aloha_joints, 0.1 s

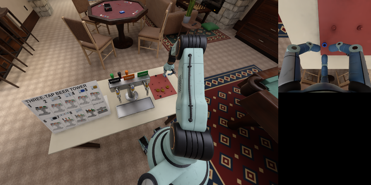R joints 37 54 73 7 47 -90, 465 -378 40, 0 0 -100, 66 75 0, 25, tips 0 -21 133, 18 10 133, -18 10 132. Torso joints 267. Base. Camera 33 177 741, 46 -26 -85, -49 -87 0
[0.652, 0.943, 1.273, 0.125, 0.815, -1.578, 0.17, 0.000, -0.021, 0.133, 0.018, 0.010, 0.133, -0.018, 0.010, 0.132, 0.267, 0.000, 0.000, 0.000]

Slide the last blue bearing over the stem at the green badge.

[0.650, 0.971, 1.274, 0.131, 0.777, -1.583, 0.17, 0.000, -0.021, 0.133, 0.018, 0.010, 0.133, -0.017, 0.010, 0.132, 0.267, 0.000, 0.000, 0.000]
